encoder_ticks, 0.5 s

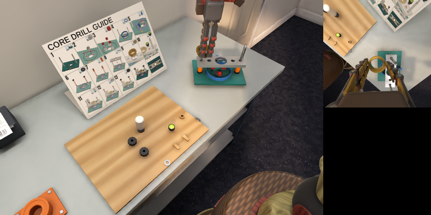R joints 28 13 18 87 0 62 -75, 552 -275 208, 0 0 -100, 74 -68 0, 56. Torso joints 130. Camera 170 294 700, 46 -42 -78, -69 -72 -1
2367,2197,2255,3038,2051,2748,1189,56,130

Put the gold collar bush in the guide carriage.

2471,2290,2261,2966,2047,2720,1101,46,130
